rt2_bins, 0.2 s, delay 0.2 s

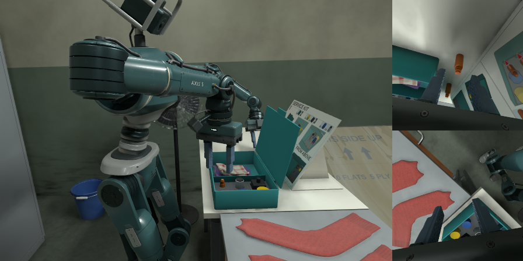R 330 -264 1025, 1 2 -100, -92 39 0, 50. L 472 271 898, 15 -48 -86, 96 28 0, 42. Base. Camera 389 -893 1309, -18 94 -28, 98 18 -3

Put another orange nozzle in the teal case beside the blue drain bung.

0 128 128 128 128 128 128 140 131 119 112 128 128 128 180 128 128 128
